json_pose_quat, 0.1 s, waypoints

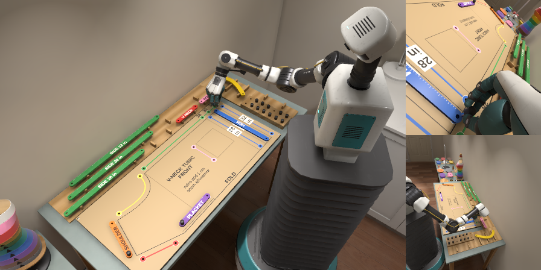R 469 -376 64, 1 3 -100, 34 94 4, 9, tips 15 35 124, 23 58 125, 6 58 125, -10 43 56, -22 41 51. Base. Camera 338 890 1248, 10 -66 -75, -99 -16 0
{"arm": {"position": [0.469, -0.376, 0.064], "rotation": [0.002, 0.175, 0.984, 0.018], "gripper": 0.009, "thumb": [0.015, 0.035, 0.124], "index": [0.023, 0.058, 0.125], "middle": [0.006, 0.058, 0.125], "ring": [-0.010, 0.043, 0.056], "little": [-0.022, 0.041, 0.051]}, "base": [0.000, 0.000, 0.000]}

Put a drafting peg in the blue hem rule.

{"arm": {"rotation": [0.000, 0.172, 0.985, 0.015], "gripper": 0.000, "thumb": [0.015, 0.041, 0.122], "index": [0.024, 0.057, 0.124], "middle": [0.006, 0.054, 0.123], "little": [-0.021, 0.040, 0.052]}}
